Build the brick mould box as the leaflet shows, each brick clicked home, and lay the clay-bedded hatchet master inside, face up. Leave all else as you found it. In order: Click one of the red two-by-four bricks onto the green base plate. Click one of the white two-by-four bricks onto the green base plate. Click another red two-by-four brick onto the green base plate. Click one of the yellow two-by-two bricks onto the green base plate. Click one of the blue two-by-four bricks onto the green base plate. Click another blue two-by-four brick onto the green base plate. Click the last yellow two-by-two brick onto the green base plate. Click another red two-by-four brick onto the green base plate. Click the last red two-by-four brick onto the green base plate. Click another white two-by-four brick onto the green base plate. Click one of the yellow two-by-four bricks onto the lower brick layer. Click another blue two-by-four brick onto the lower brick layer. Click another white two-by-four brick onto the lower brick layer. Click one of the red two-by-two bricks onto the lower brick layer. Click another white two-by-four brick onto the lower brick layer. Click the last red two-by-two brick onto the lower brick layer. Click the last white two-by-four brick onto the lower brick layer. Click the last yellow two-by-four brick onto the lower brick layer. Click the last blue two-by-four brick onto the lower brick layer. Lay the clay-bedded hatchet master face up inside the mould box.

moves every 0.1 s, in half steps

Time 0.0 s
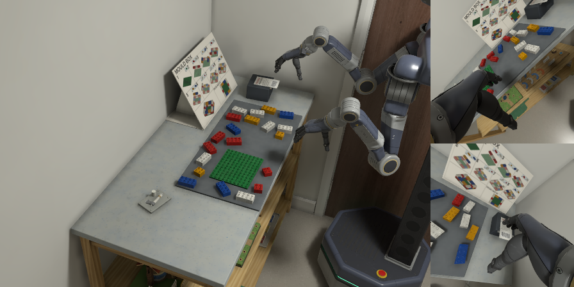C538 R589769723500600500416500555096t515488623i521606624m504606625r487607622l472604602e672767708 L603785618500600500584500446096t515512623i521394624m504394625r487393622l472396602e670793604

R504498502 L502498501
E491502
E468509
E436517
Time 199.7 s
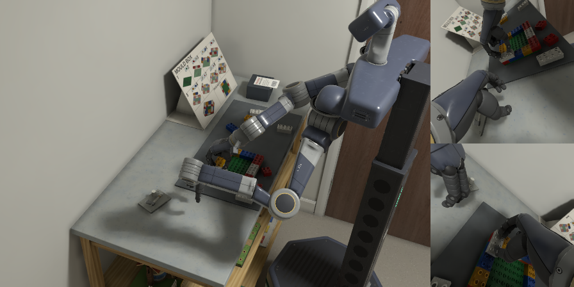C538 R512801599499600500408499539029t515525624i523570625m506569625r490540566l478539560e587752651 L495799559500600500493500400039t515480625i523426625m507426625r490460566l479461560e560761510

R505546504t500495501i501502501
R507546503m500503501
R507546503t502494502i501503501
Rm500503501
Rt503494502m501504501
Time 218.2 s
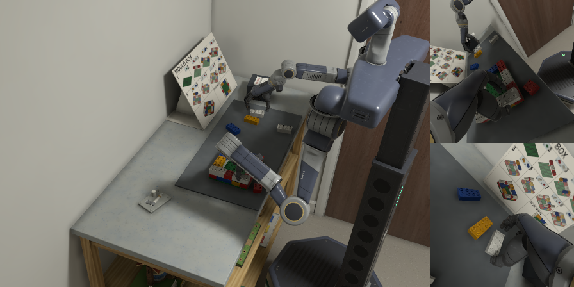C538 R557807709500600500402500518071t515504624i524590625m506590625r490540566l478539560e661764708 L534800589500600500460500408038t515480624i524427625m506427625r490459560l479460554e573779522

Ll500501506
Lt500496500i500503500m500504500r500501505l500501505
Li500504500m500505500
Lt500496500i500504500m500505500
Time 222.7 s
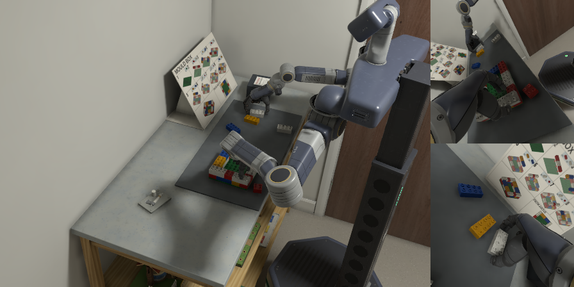C538 R557812709500600500401500517071t515504624i524590625m506590625r490540566l478539560e661765707 L536798589500600499465499406039t515480624i523426626m506426625r490460566l479461559e556729498

Rt500503500i500495500m500497500 L505500497e475430509
R503500501t500505500i500493500m500495500 L527496490501490502500e507444493
R503504501i500493500m500495500 L554494481501478502500e541458475
Rt500505500i500494500m500495500 L567504477500472500500e551472471
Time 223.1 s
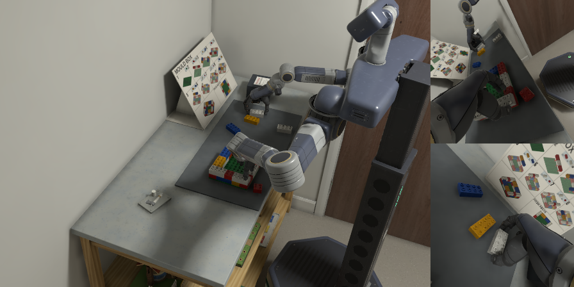C538 R557812710500600500401500517062t515507624i524584625m506585625r490540566l478539560e661765707 L543798586499600499475499403039t515480624i523426626m506426625r490460566l479461559e560715495

Rt500499500i500499500m500495500 L565518478502472499500e547482476
Rt500499500m500495500 L542530487502482499500e519494492
R500498500t500506500i499497500m500499500 L515536497500492500500e489504505
R498482501t501520499i499491500m500495499r500500498l500500498 L501530502e481506508
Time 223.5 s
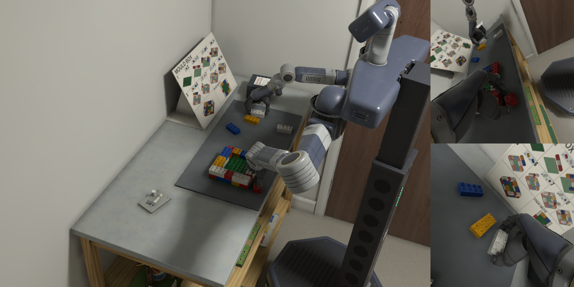C538 R557812710500600500401500517060t515507624i524582625m506583625r490540566l478539560e660764708 L551804584500600500487500401039t515480624i523426626m506426625r490460566l479461559e561714494

R499460498t502531496i499486499m500489498r500500497l501500497 L500520500
R499434488500502500500t502532495i499484498m500486497r500500497 L503512498
R495414474500506500500t502532494i499482497m499484496r500500497l501501497 L503506498
R482428447500508500500r500500497e462476515
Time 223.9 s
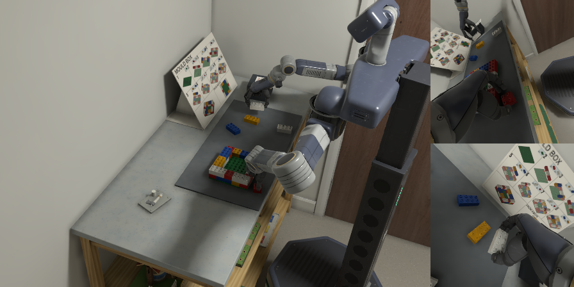C538 R556799707500600500402500519058t515509624i524582625m507582625r490540562l479539556e658761710 L551807584500600500487500401039t515480624i523426626m506426625r490460566l479461559e561715494

R470456419500508500500i498482498r500500497l500500498e445486508
R463480405500508500500i498483498r500500497l500500498e433498497 L500502500
R462494400500508500500e425506488
R463498397500508500500m500485497r500501497l500501498e420508481
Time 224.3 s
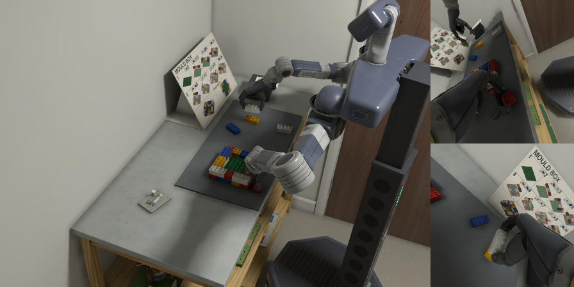C538 R548793687500600500403500525058t515509624i523582625m506582625r490540559l479540553e644760710 L550807584500600500487500401039t515480624i523426626m506426625r490460566l479461559e560715495

R464500399500508500500e415504477
R464500399500508500500e412500469
R462500400500508500500r500501499l500501499e412498462 L502498499
R462500400498508501500e412496455
